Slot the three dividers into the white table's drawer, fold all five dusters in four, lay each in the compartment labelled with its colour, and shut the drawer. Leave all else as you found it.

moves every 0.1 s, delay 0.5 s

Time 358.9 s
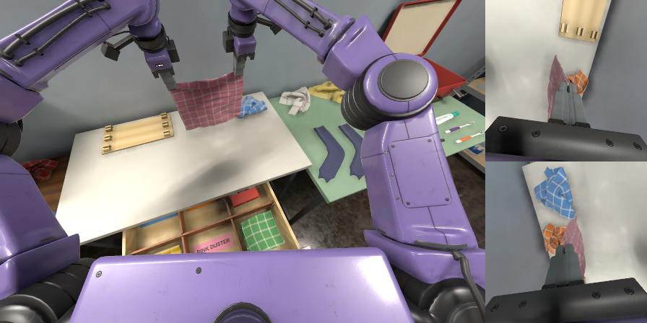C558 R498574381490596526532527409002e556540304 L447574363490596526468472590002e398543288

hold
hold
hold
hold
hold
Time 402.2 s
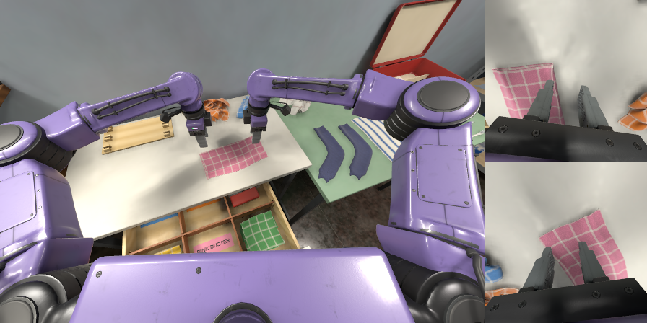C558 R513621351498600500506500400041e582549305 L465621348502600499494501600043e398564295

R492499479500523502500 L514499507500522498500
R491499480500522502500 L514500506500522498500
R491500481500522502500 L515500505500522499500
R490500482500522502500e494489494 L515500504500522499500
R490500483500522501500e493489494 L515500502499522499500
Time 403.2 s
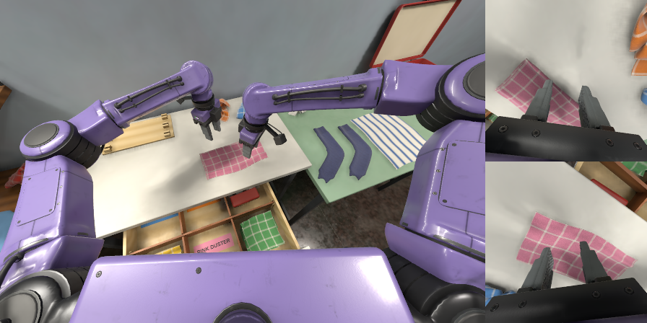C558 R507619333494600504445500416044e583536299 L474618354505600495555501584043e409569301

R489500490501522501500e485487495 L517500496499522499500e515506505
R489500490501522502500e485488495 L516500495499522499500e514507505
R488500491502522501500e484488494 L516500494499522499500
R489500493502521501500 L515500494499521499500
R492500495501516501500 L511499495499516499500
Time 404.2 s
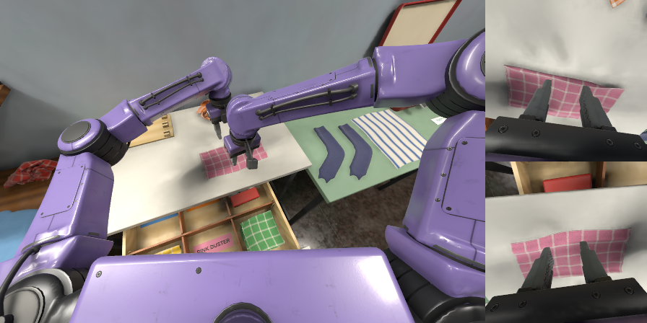C558 R499618324496599510408500461044e571525294 L487618352504599489592501538046e420572305

R499510503500499500500 L501510496500499500500
R498520507500498500500 L502520492500498500500
R497529510500497500500 L503530489500497500500
R496531512500497500500 L503532489500497500500
R497525509 L502526491e496515498
R499518505 L501518494e497512498
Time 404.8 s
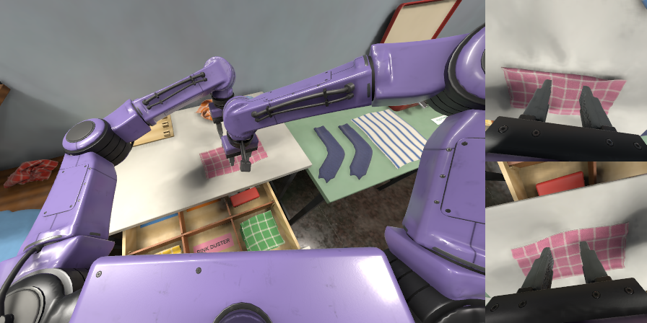C558 R498618324496599511406500466044e571524294 L488617352504599488594500533046e421572306

R500511501 L500511497e499509499
R500509500e500505504 L500508499
R500508500 L500507500
R500508500 L500507500500500500497
L500506500
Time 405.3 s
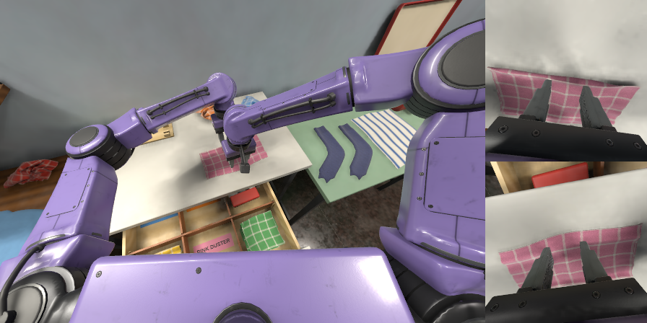C558 R497627327496599510407500464044e567529297 L489627348504599488593500536046e419576305

hold
L500501500500500500496
R500501500500500500494 L500500500500500500490
hold
R500501500500500500497
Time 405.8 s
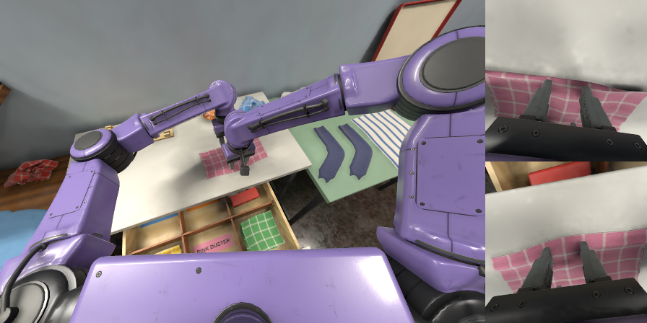C558 R497631327495599511407500463044e566531299 L489631348504599488593500536046e419580304

hold
R500501500500500500494 L500501500500500500493
hold
hold
hold
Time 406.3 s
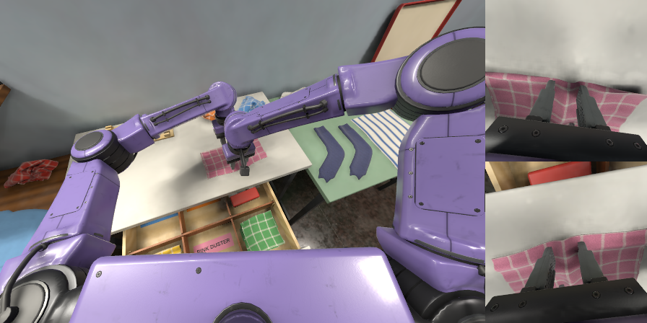C558 R497632328495599511407500463035e566531300 L489632348504599488593500536036e419580305

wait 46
R500501500500500500492 L500500500500500500492
hold
L500500500500500500497
hold
hold
hold
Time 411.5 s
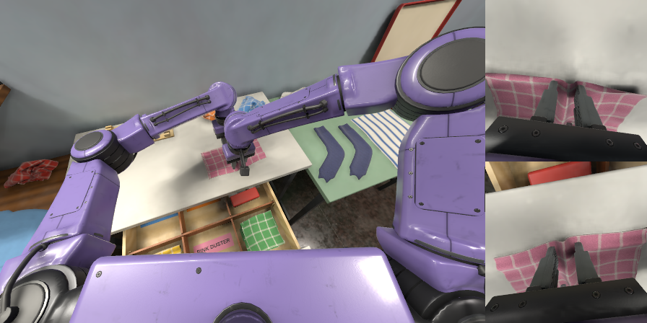C558 R497631328495599511407500463029e566531300 L489632348504599489593500536029e419580305

hold
hold
L500501501500500500503
hold
L500501500500500500497
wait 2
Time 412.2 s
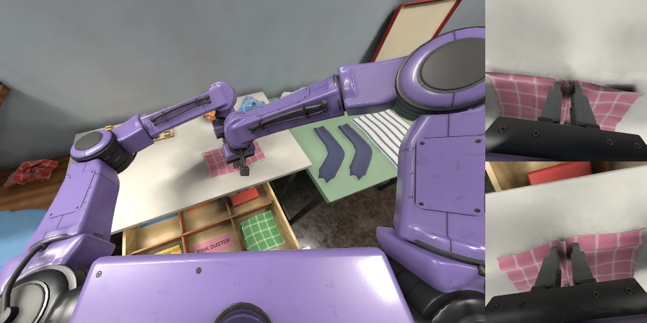C558 R497631328495599511407500463021e566531299 L489631348504599489593500536018e419580305

hold
hold
hold
L500500500500500500503
hold
hold
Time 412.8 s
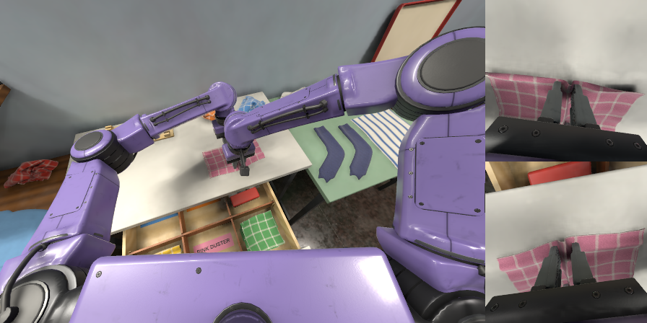C558 R497631328495599511407500463021e566531300 L489632348504599489593500536018e419580305

L500501501500500500497
hold
hold
L500500500
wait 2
L500501500499500500503
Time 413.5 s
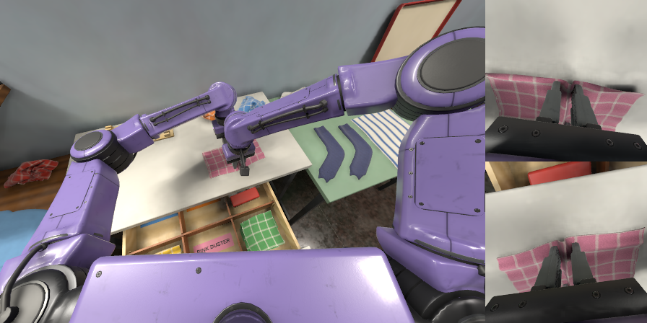C558 R497631328495599511407500463021e566531300 L489632348504599489593500536018e419580305

hold
L500501500500500500497
hold
hold
hold
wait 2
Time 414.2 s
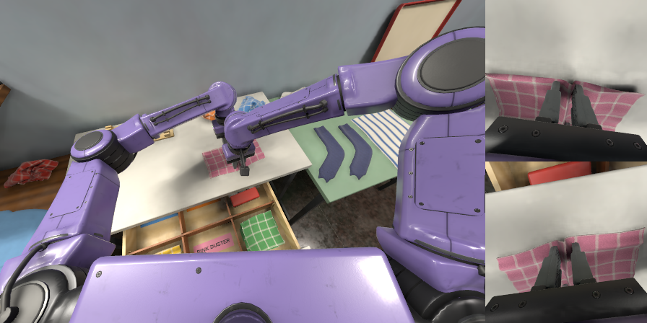C558 R497631328495599511407500463021e566531300 L489632348504599488593500536018e419580305

L500500500499500500503
hold
L500500500500500500497
hold
hold
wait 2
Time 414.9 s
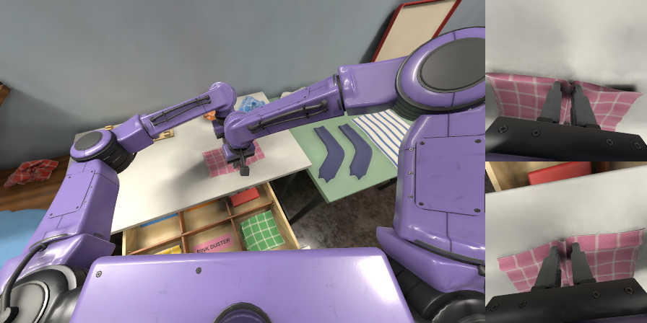C558 R497631328495599511407500463021e566531300 L489632348504599489593500536021e419579305

hold
L500501501500500500503
hold
L500501501500500500497
L500500500
hold
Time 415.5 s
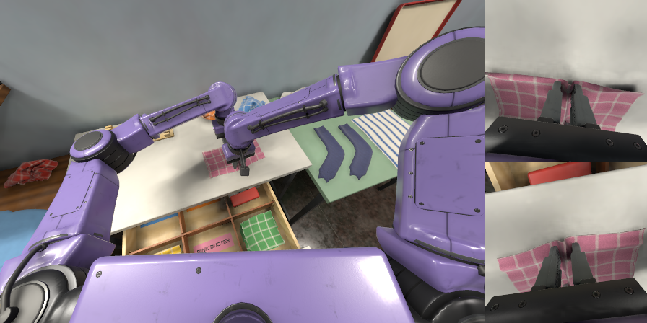C558 R497631328495599511407500463021e566531299 L489632348504599489593500536018e418579305

hold
hold
hold
L500501500499500500503
R500501500500500500492 L500501500499500500494
hold
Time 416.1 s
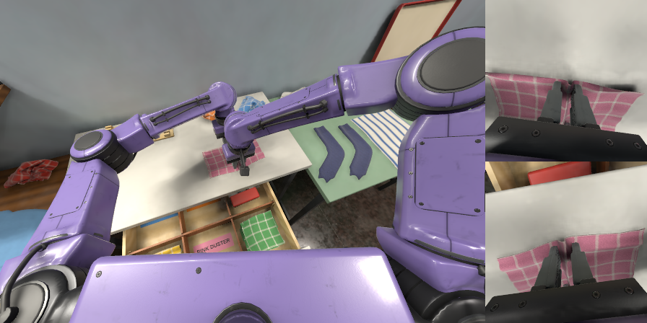C558 R497631328495599511407500463021e566531300 L489632348504599489593500536018e419579305

hold
hold
hold
L500501500500500500497
hold
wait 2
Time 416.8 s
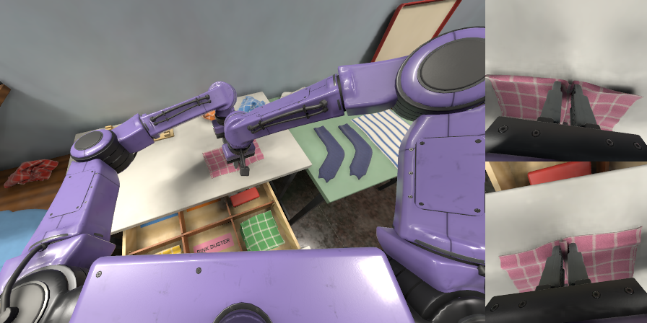C558 R497631328495599511407500463013e566531300 L489632348504599488593500536012e419579305

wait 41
R500501500500500500494 L500501500500500500495
R500501500500500500494 L500501500500500500495
hold
hold
hold
hold
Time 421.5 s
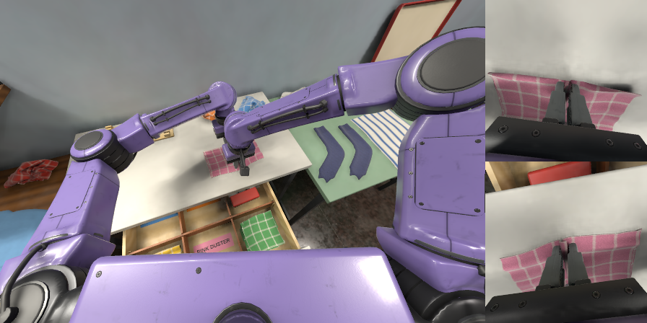C558 R497631328495599511407500463013e566531300 L489632348504599488593500536010e419579305

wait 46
R501495500 L500495501
R501489500 L500488500
R500483500 L500483500
R500480499 L500480500e500490501
R500479499 L500479500e501492501
R500479499 L500479500
R500479500 L500479500
R500481500 L500480500
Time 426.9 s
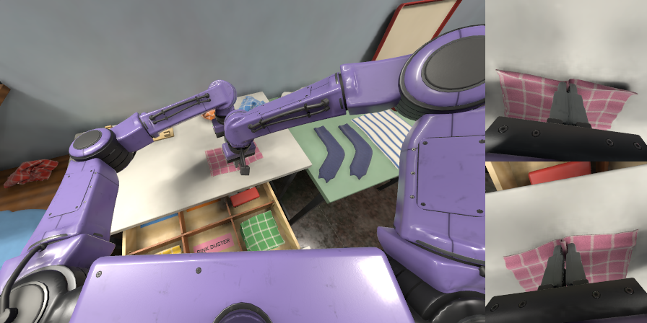C558 R497629327495599511407500463009e567530298 L489629348504599488593500536004e419578305

R500486500 L500485500
hold
hold
R500499500
Re502503502
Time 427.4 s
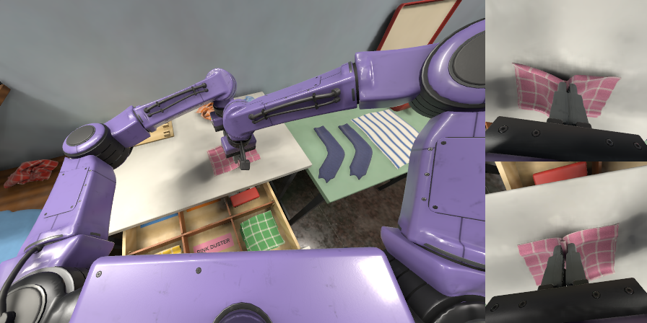C558 R497621327495599511407500463009e569527296 L489621348504599488593500536004e419574305

hold
hold
hold
R500490500 L500490500
R500480500 L500480500
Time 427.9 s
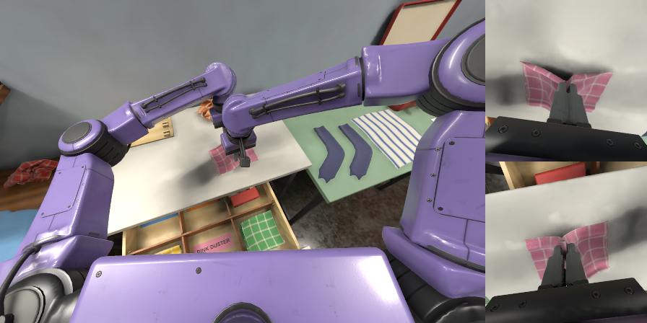C558 R497619327495599511407500463009e569526295 L489619348504599488593500536004e419572305

R500470500 L500470500
R500467499 L500467499e502482500
R500466499 L500466500e502482499
R500468499 L500468500e504483500
R500476500 L500476501
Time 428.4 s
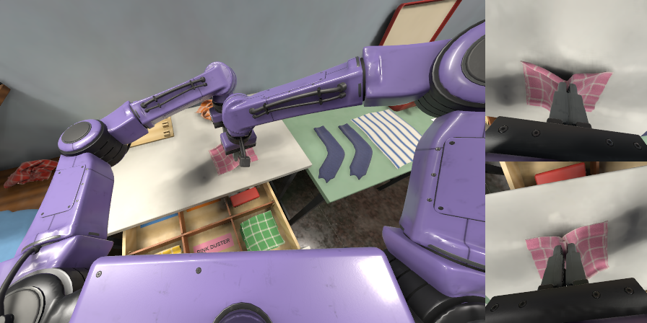C558 R497618327495599511407500463009e570526295 L489618348504599488593500536004e419572305

hold
hold
L500499500
hold
hold
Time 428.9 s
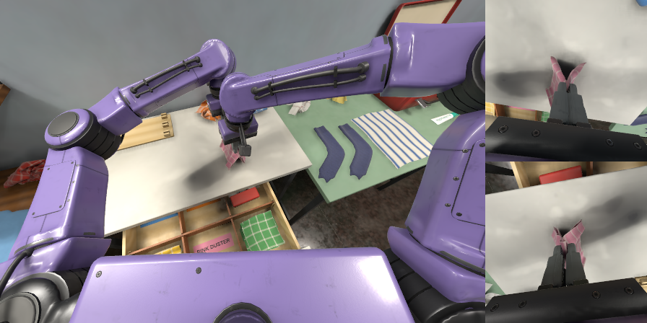C558 R497605327495599511407500463009e572521291 L489604348504599488593500536004e420564305

hold
hold
hold
hold
hold
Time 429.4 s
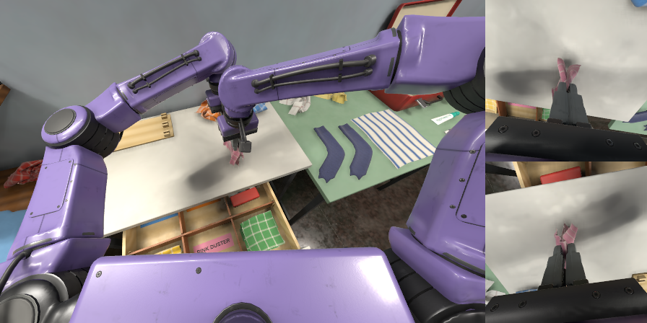C558 R497603327495599511407500463009e573521290 L489603348504599488593500536004e420563305

hold
hold
hold
hold
hold
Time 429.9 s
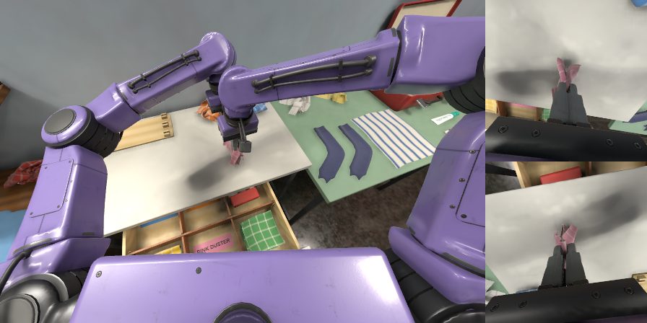C558 R497603327495599511407500463009e572521290 L489603348504599488593500536004e420563305

hold
hold
hold
hold
hold
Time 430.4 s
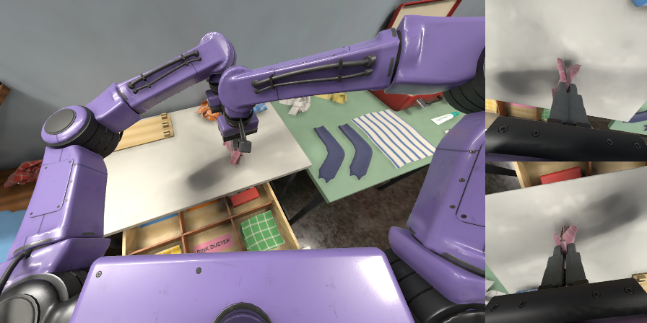C558 R497603327495599511407500463009e572521291 L489603348504599488593500536004e420563305

hold
R501500499500498500500 L500499499500499500500
R503499494500493500500 L498499492500494500500
R505498488500488500500 L496498484500488500500
R507497482500483500500e518504500 L495498477500483500500
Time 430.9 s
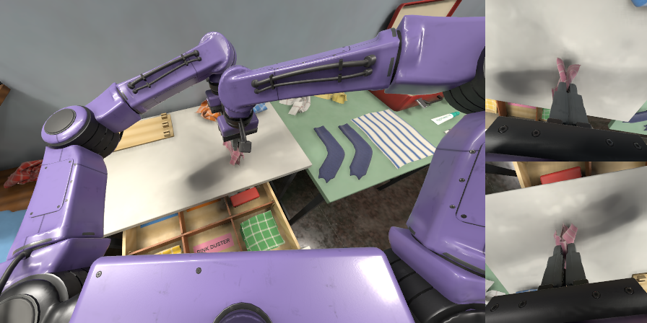C558 R497603327495599511407500463009e572521291 L489603348504599488593500536004e420563305

R508497480500481500500 L495496473500480500500
R508497479500480500500 L495496472500479500500
R508498481500480500500 L495497471500479500500e479492490
R507497481500480500500 L495497471500480500500e480494490
R507497481500479499500 L495497471499480500500
R507498481500479499500 L495498471499480500500
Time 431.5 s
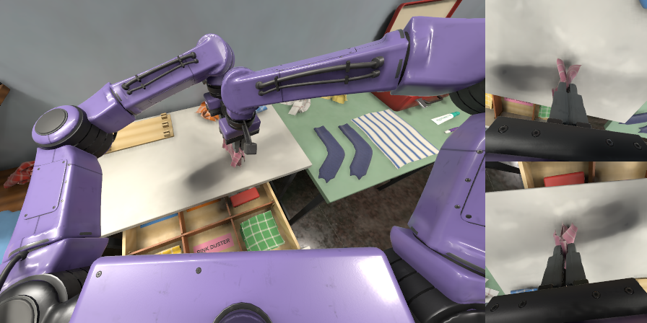C558 R498603324494599510412500452009e577522290 L488603343506599489588500547004e415561303

R507499482500479499500 L495499470499479500500
R507500483499480500500 L496500470499479500500
R506500483499480500500e514509502 L497499470500479500500
R506500483499480500500e514510502 L497499470500480501500
R505500483500480500500e512510502 L497499469500480501500
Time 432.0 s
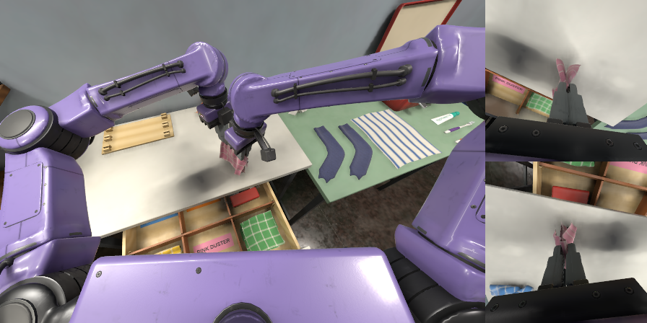C558 R501602317491599509429500430009e584524289 L486602332509599491572500569004e406558299

R505500483500480500500e511509501 L497500469499480500500
R504500483500480500500e510508501 L498500469499480500500
R504500483500480500500e509508502 L498500469499479500500
R504500484500480500500e508508502 L499500469500479500500
R504500483500480499500e507507502 L499500468500479500500
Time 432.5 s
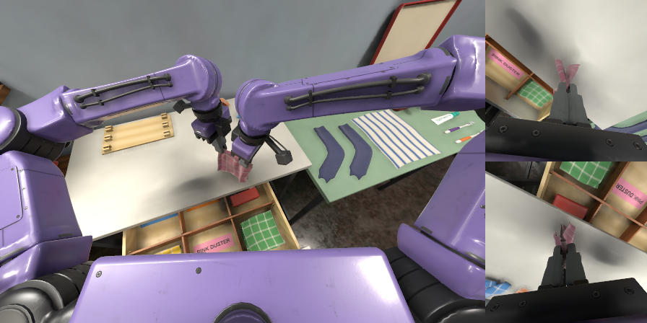C558 R504602310489599506450500413009e590527290 L485601321510599494550500586004e400554294

R503500484500480499500 L500500468500480500500
R502500483500479500500 L500500469499480500500e494490491
R502500484500479500500 L500500469499480500500e496490492
R502500484500480500500 L501500469499480500500e497489492
R502500485500481500500 L501500470499481500500e498488492
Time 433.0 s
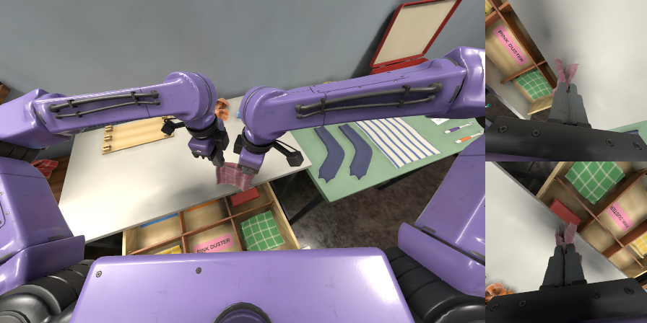C558 R505602303488599503475500403007e593530290 L484602309512599497525500597004e396550290

R501500489500486500500 L501500477500486500500
hold
hold
R500500500
hold
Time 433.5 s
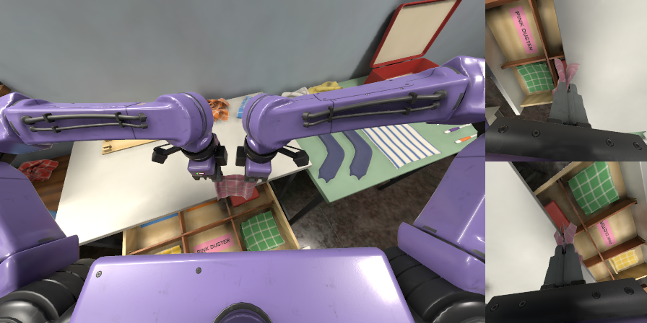C558 R506602297488599500503500400005e595533291 L484602297512599500498500600004e394546286

hold
hold
B499500500
B493500503
B481500509
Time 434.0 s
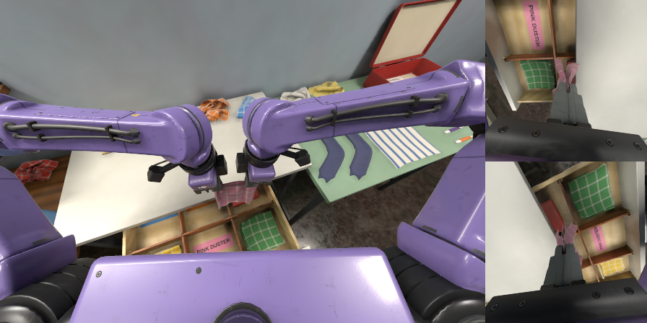C558 R506602295488599499512500401005e595533291 L484602292512599501488500599004e394544285

B467500516
B455499521
L499498495 B446499526
B438498529
B433498531
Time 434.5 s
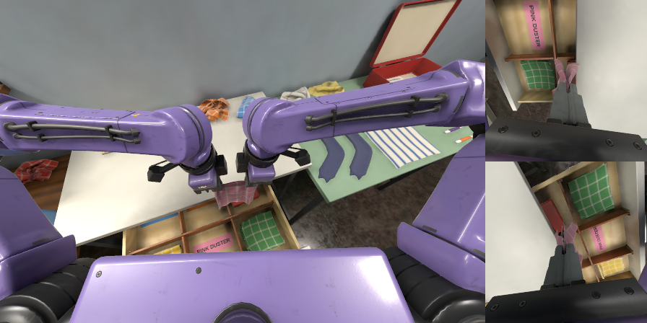C559 R506602295488599498512500401005e595533289 L484602292512599501488501599004e393544282

B431498532
B432498531
B435498530
R500500501 B441498527
B451499522
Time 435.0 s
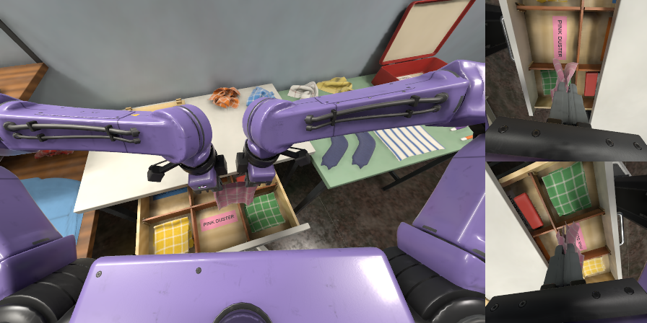C558 R506602295488599498512500401005e595533289 L484602292512599501488500599004e393544280

B462499516
B475500511
R501501503 L501501503 B488500505
hold
hold
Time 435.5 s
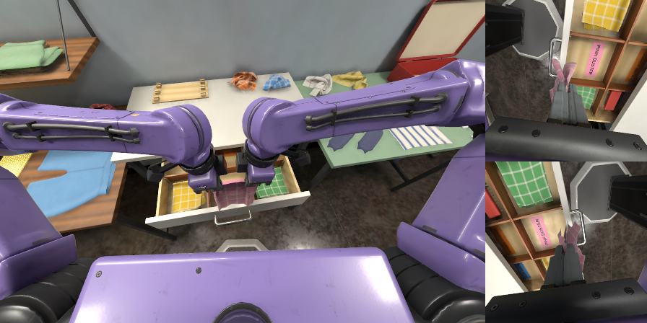C558 R506602295488599499512500401005e595533291 L484601292513599502488500599004e393544283

hold
hold
hold
hold
hold
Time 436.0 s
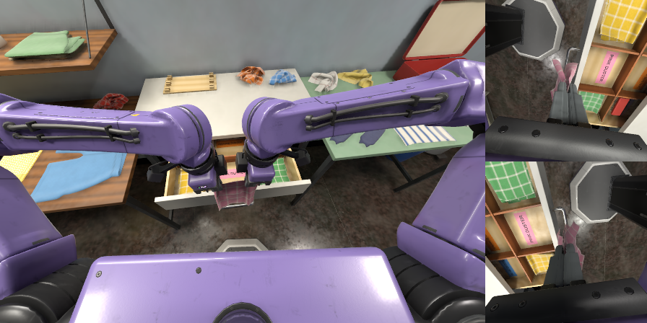C558 R506602295488599499512500401005e595533292 L484602292512599501488500599004e394544285

hold
hold
hold
hold
hold
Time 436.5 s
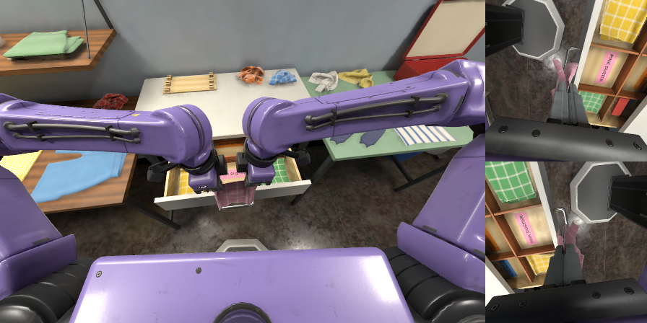C558 R506602295488599499512500401005e595533292 L484602292512599501488500599004e394544285

hold
R500513497 L500513497
R501526494 L501526494
R501538491 L501538491
R501542491e496515512 L501542491500499500500e503519511
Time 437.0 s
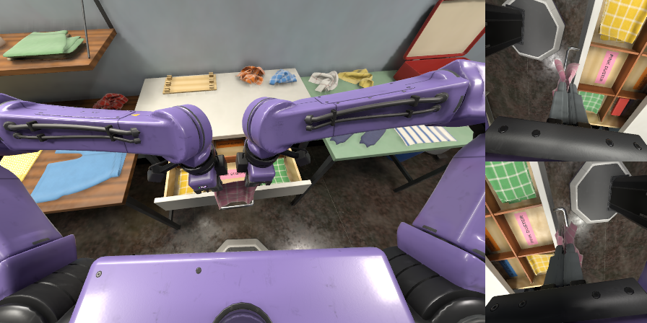C558 R506602295488599499512500401005e595533291 L484602292512599501488500599004e394544285

R502543490e495517513 L501543491e503521512
R501541491e495518513 L501541492e503520512
R500533500 L500533500e502518508
R499523510 L499523511e500515505
R498515520 L497515520
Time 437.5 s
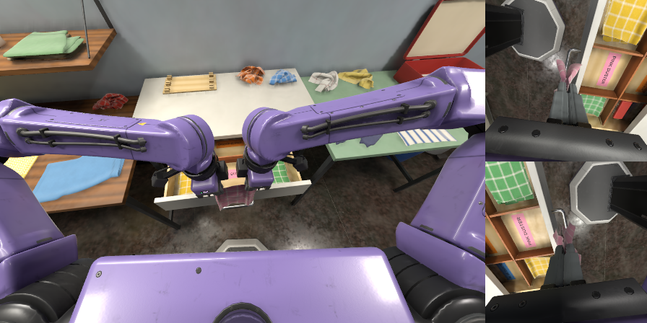C558 R506609293488599499512500401005e594536294 L485609291512599501488500599004e394547287

R497511524 L497511525
R497510525 L497510525
R497510526 L497510525
R497510526 L497510525
R497510526 L496510525e498510501
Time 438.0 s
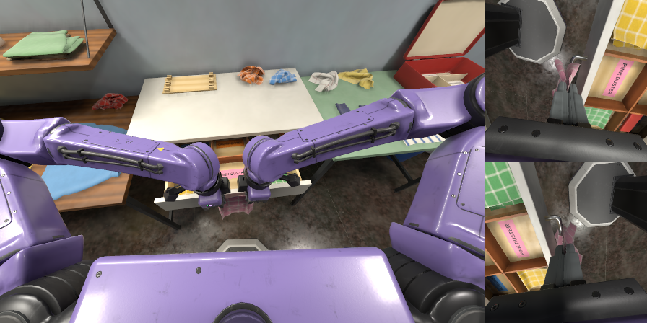C558 R506623293488599499512500401005e592542298 L485623290512599501488500599004e395554291

R497511525 L496511526e500511502
R497513524 L496513525e499512502
R497515524 L497515524e500513503
R497516524 L497516524
R497516524e496515507 L497516524
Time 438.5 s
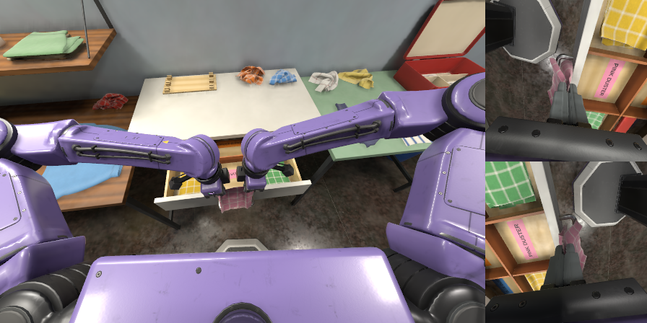C558 R505626302488599498512500401005e591545300 L484626299512599501488500599004e395557291

R497516524 L497516524
R498518522 L497518521
R498519519 L498519519
R498521517 L498521517
R498521516 L498521517
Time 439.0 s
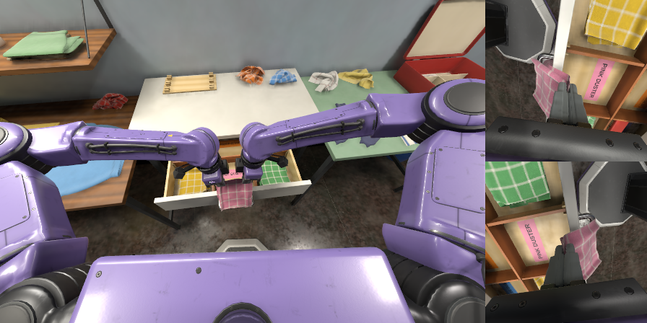C558 R504632312488599498512500401005e588550303 L482632310512599501488500599004e395562292

R498521516 L498521516
R498521516e496516505 L498520516
R498519515 L498519515e503513503
R498517515 L498517515e503513503
R498515515 L498515514
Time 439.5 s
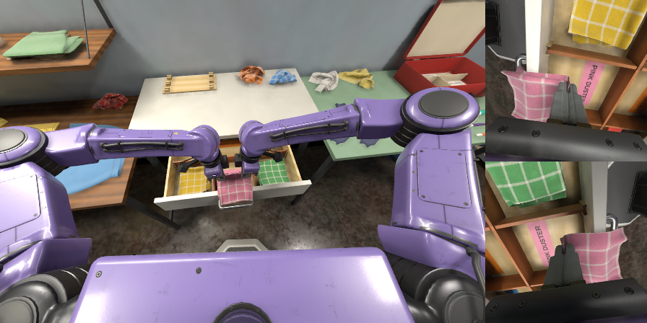C558 R503639320488599498512500401005e586555306 L481639318512599501488500599004e396566294

R498514514 L498514514
R498514514 L498514514
R498514514 L498514515
R498515516 L498515516
R498515518 L498515518
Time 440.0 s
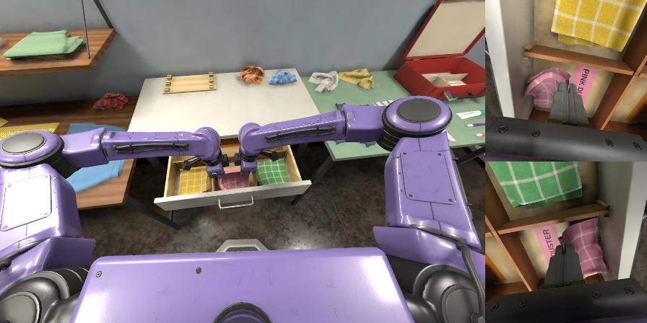C558 R502647326488599498512500401005e583561308 L480647324512599501488500599004e398571295

R498515519 L498515519
R498514520 L497514520
R498515520 L497515520e506511503
R498514519 L498514519e505512502
R498510514 L498510514
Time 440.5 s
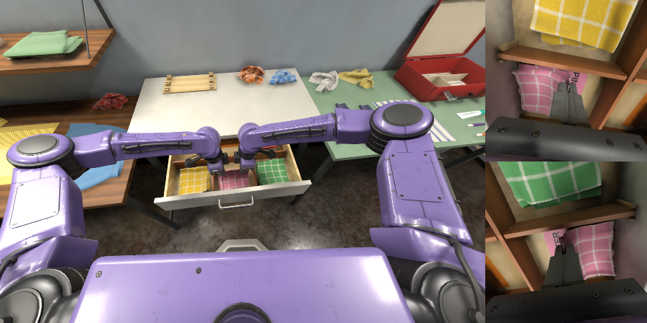C558 R501652331488599498512500401005e581564309 L480652329512599501488500599004e399573296

hold
hold
hold
hold
hold
